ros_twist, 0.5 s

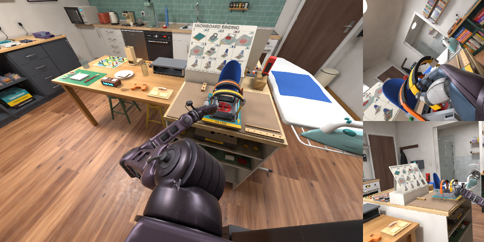R 14 -623 145, -11 -98 14, -99 11 1, 0, tips 13 32 105, 21 44 105, 7 43 105, -9 36 47, -18 35 43. Base. Head -78 46. Camera 67 -82 512, 14 -68 -72, -98 -20 0

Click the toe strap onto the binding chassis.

twist: {linear: {x: 0.001, y: 0.000, z: -0.041}, angular: {x: 0.00, y: 0.00, z: 0.00}}
gripper: {position: 0.000}
thumb: {thumb_x: 0.000, thumb_y: 0.000, thumb_z: 0.000}
index: {index_x: 0.000, index_y: 0.000, index_z: 0.000}
middle: {middle_x: 0.000, middle_y: 0.000, middle_z: 0.000}
ring: {ring_x: 0.000, ring_y: 0.000, ring_z: 0.000}
little: {little_x: 0.000, little_y: 0.000, little_z: 0.000}
cmd_vel: {linear: {x: 0.000, y: 0.000}, angular: {z: 0.000}}
head: {pan: 0.00, tilt: 0.00}
